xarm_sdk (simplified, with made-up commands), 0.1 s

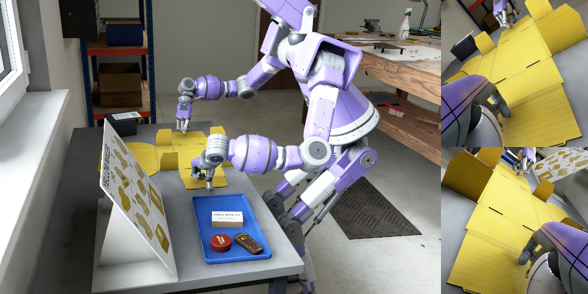R 484 -252 -1, 4 9 -99, 26 96 10, 29, tips 15 16 107, 16 77 108, 7 43 74, -10 40 66. L 486 228 -1, 3 -9 -100, -25 96 -10, 29, tips 15 -16 107, 16 -77 107, 6 -43 74, -10 -40 66. Base. Camera 703 1444 655, -20 -90 -39, -98 21 2
right.set_servo_cartesian([484.4, -251.9, -0.9, 174.3, 0.6, 164.8])
right.set_gripper_position(259)
right.move_thumb(15.2, 15.7, 106.9)
right.move_index(16.0, 76.6, 107.7)
right.move_middle(6.5, 43.3, 74.2)
right.move_ring(-9.8, 40.4, 66.0)
left.set_servo_cartesian([486.3, 228.1, -0.9, -174.4, 0.2, -165.3])
left.set_gripper_position(260)
left.move_thumb(15.1, -15.8, 106.9)
left.move_index(16.0, -76.9, 107.5)
left.move_middle(6.3, -43.3, 74.0)
left.move_ring(-9.9, -40.3, 65.6)
base.move(0.0, 0.0, 0.0)

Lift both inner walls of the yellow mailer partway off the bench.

right.set_servo_cartesian([484.1, -247.4, 0.8, 170.2, 0.2, 164.8])
right.set_gripper_position(252)
right.move_thumb(16.4, 17.0, 106.5)
right.move_index(16.0, 76.5, 107.7)
right.move_middle(6.6, 43.7, 73.6)
right.move_ring(-9.8, 40.2, 65.6)
left.set_servo_cartesian([485.6, 223.4, 0.7, -170.5, 0.0, -165.3])
left.set_gripper_position(247)
left.move_thumb(15.6, -17.0, 105.9)
left.move_middle(6.3, -43.4, 73.7)
left.move_ring(-9.9, -40.4, 65.3)
base.move(0.2, 0.0, 0.0)
